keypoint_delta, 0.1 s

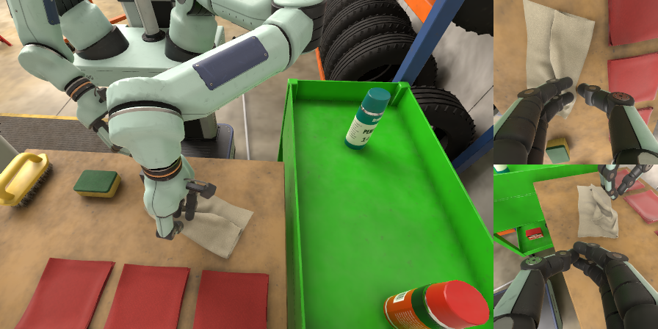R -286 474 417, 61 71 -35, -49 0 -87, 0, tips 0 -5 173, 15 5 176, -15 5 176. L -154 477 214, -9 100 -5, -19 -6 -98, 6, tips 0 14 177, 15 -14 179, -15 -14 179. Camera 1345, -2 80 60, 100 2 0

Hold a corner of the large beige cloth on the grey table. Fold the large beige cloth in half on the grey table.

R500500500t500517491i500486493m500486493 L498501497507501505510500491t500494500i500506500m500506500
